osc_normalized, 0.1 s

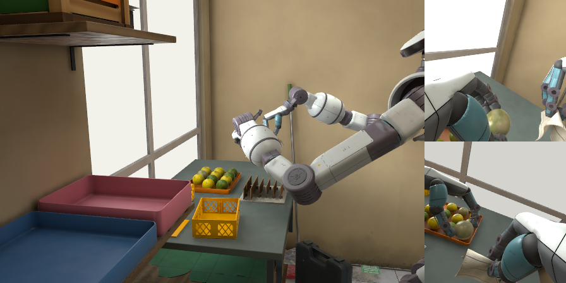R 841 25 197, -5 20 -98, 91 41 4, 0, tips 21 46 154, 33 62 155, 9 62 155. L 862 161 171, -3 -68 -73, -100 9 -4, 45, tips 22 -24 153, 34 -90 154, 9 -90 154. Base. Camera -346 1654 574, 69 -70 -19, -71 -70 -2

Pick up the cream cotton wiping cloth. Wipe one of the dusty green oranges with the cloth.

[-0.029, -0.106, 0.081, 0.067, 0.020, -0.067, 1.00, 0.000, 0.000, 0.000, 0.000, 0.000, 0.000, 0.000, 0.000, 0.000, -0.036, -0.133, 0.018, -0.074, 0.009, 0.013, 0.49, 0.000, 0.000, 0.000, 0.000, 0.000, 0.000, 0.000, 0.000, 0.000, 0.000, 0.000, 0.000]
